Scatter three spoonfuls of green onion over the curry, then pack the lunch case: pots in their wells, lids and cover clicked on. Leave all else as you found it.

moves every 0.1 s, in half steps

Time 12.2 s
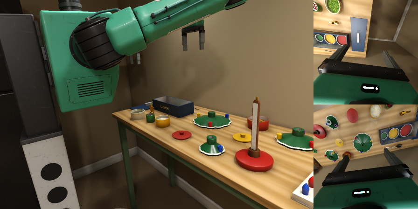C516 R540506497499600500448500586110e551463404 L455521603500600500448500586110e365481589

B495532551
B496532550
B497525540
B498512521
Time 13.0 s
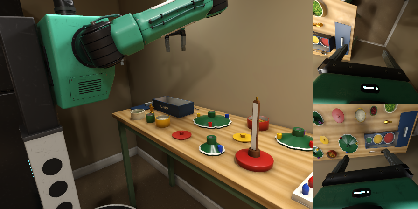C516 R523506522500600499438500578110e545463434 L425521615500600500438500578110e334480591

hold
hold
hold
hold
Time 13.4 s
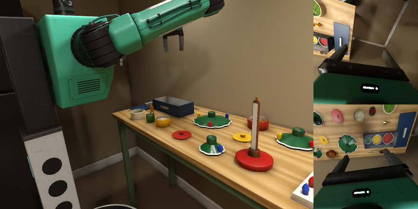C516 R521505524500600499438501578110e545463435 L423522617501600500437501578110e334481591

hold
hold
R499508506500508502460
R503520513500516502460
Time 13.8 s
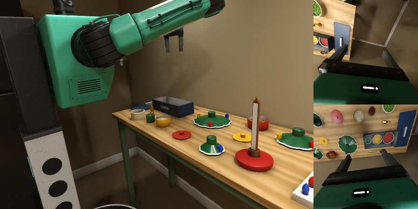C516 R521507525499600499441501580085e545463435 L423522617501600500438501578110e334481591

R510534522499528504460
R515544528499536504470
R514550532499540506500
R513548533499540506500
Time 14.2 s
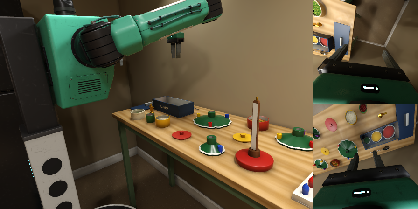C516 R524516531495600498463500593044e545468440 L423522617500600500438500578110e334481591

R513548533499540504500
R513548533499538504500
R511548533499538506500
R513548533501540506500
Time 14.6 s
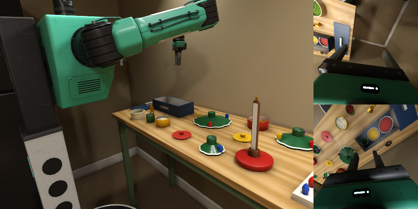C516 R526525538492600498487501599044e543473446 L423522617501600500438501578110e334481591

R513548533501540504500
R513548535501540504500
R511548535501540504500
R513548535503540505500
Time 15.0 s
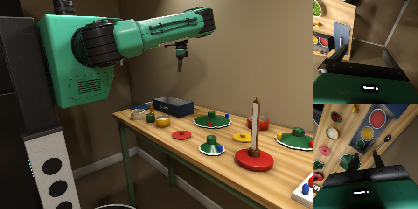C516 R529537547488599502520501598044e542480452 L423522617500600500438501578110e334481591

R513548535503538505500e488528530
R515548534503538505500e486524528
R513548533503540505500e486530530
R513548535503540505500
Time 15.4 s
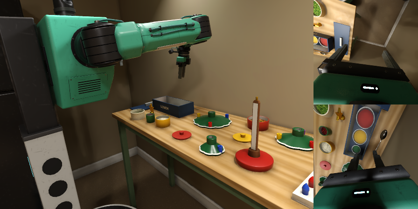C516 R532548555486599507547501588044e540485457 L423522617500600500438501578110e334481591

R513546535505540505500
R513548535505538505500
R515548536504538503500
R515546536504540503500
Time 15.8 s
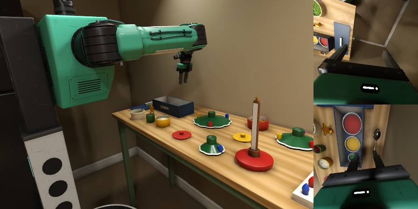C516 R535559564485598514570501571044e536492462 L423522617500600500438500578110e334481591

R515546536505540503500
R515546534505538503500
R513538527506530501500
R508526518504522501500
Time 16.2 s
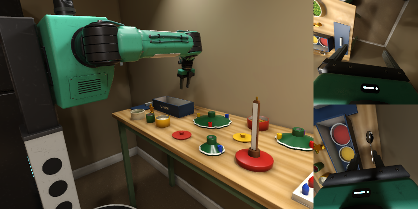C516 R539568571488597520586500552044e532499467 L423522617500600500438501578110e334481591

R503512507502512500500
hold
hold
R501496496
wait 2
